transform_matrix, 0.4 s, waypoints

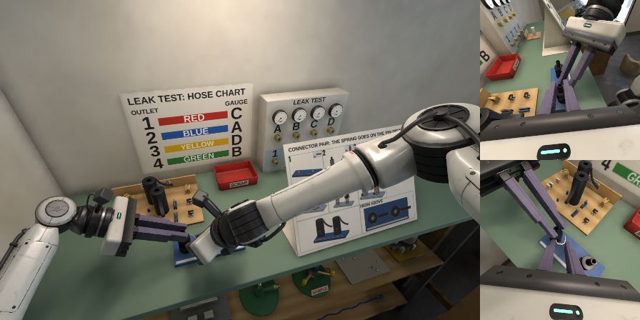R 531 9 48, 49 40 -77, 63 -78 0, 24. L 544 40 82, 5 -86 -52, -100 -5 -1, 18. Base. Camera 156 -20 552, 80 -19 -56, -23 -97 0
right matrix: 0.602 0.629 0.492 0.531 0.487 -0.778 0.397 0.009 0.632 0.001 -0.775 0.048; gripper: 0.024
left matrix: 0.022 -0.999 0.047 0.544 -0.516 -0.052 -0.855 0.040 0.856 -0.005 -0.516 0.082; gripper: 0.018
base: 0.000 0.000 0.000

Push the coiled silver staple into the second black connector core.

right matrix: 0.602 0.629 0.493 0.530 0.487 -0.778 0.397 0.009 0.633 0.001 -0.774 0.047; gripper: 0.018
left matrix: 0.021 -0.999 0.045 0.544 -0.516 -0.049 -0.855 0.040 0.856 -0.005 -0.516 0.082
